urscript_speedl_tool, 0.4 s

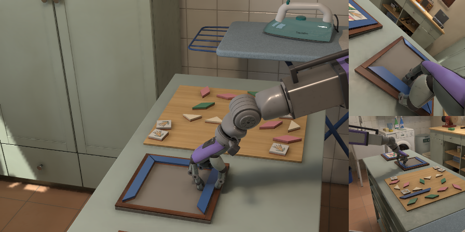R 56 786 1070, 12 99 -4, -95 12 29, 30, tips 15 25 122, 24 71 123, 6 70 123, -8 30 74, -17 31 66. Base. Camera 814, -2 48 88, 100 4 0

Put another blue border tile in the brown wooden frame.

speedl(in_tool([-0.001, -0.017, 0.002, 0.00, 0.00, 0.00]), a=5)
rq_move(171)
set_thumb([0.000, 0.000, 0.000])
set_index([-0.002, 0.000, -0.002])
set_middle([0.000, 0.000, 0.000])
set_ring([0.000, 0.003, 0.009])
set_little([0.000, 0.001, 0.003])
set_base([0.000, 0.000, 0.000])
